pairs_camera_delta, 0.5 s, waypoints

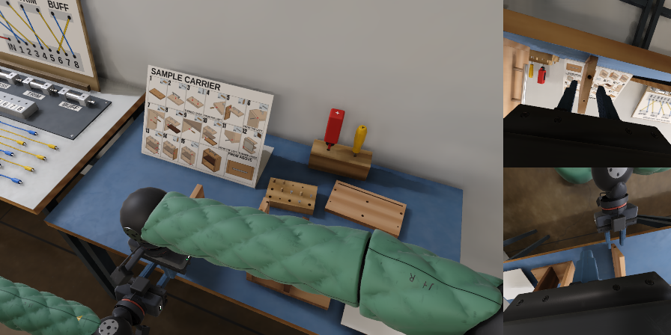R -163 211 738, 0 65 76, -93 -29 25, 0. L -226 251 927, 34 -52 78, -94 -26 23, 36. Base. Camera 931, 0 -65 -76

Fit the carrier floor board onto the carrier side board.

R: position x=+0 y=+0 z=+1 rotation rx=+0.0 ry=+0.1 rz=+0.0 | L: position x=+28 y=-46 z=+69 | base forward=+0 left=+0 turn_left=+0.0
